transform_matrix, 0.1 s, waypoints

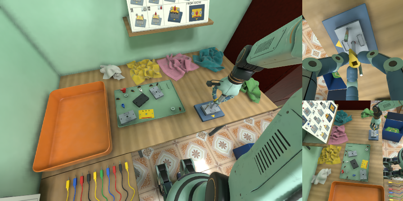R 329 -202 128, 2 0 -100, 70 -71 1, 16, tips 0 -14 146, 15 9 147, -14 7 147. Base. Camera 47 197 633, 55 -10 -83, -18 -98 0
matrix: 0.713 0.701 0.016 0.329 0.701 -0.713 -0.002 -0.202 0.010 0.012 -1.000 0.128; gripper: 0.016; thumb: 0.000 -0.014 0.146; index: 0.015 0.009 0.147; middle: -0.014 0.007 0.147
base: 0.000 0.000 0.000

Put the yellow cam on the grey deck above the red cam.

matrix: 0.711 0.703 0.018 0.330 0.703 -0.711 -0.003 -0.202 0.011 0.014 -1.000 0.123; gripper: 0.001; thumb: 0.000 -0.013 0.146; index: 0.013 0.007 0.147; middle: -0.012 0.006 0.146
